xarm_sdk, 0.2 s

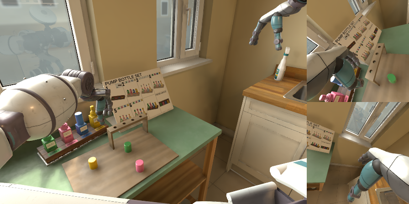R 706 -281 1320, 0 0 -100, 100 0 0, 119, tips 21 -14 152, 30 130 154, 6 130 155. L 752 460 1028, 4 -1 -100, -95 31 -4, 52, tips 21 -22 153, 33 -94 154, 9 -94 155. Base. Camera 36 400 1455, 86 -21 -46, -24 -97 -2
right.set_servo_cartesian([705.7, -281.1, 1319.6, -179.9, 0.0, 90.1])
right.set_gripper_position(850)
right.move_thumb(21.3, -13.6, 151.9)
right.move_index(30.0, 129.6, 153.6)
right.move_middle(5.7, 130.3, 154.5)
left.set_servo_cartesian([751.6, 460.0, 1028.4, -177.9, 0.4, -108.2])
left.set_gripper_position(371)
left.move_thumb(21.5, -22.0, 152.8)
left.move_index(33.1, -94.3, 154.2)
left.move_middle(8.6, -94.4, 154.9)
base.move(0.0, 0.0, 0.0)

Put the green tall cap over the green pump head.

right.set_servo_cartesian([705.8, -280.9, 1319.9, -179.9, 0.0, 90.1])
left.set_servo_cartesian([720.7, 418.6, 1015.4, -177.9, -0.1, -124.2])
left.set_gripper_position(376)
left.move_thumb(21.5, -21.7, 152.8)
left.move_index(33.1, -94.9, 154.7)
left.move_middle(8.6, -94.6, 155.0)
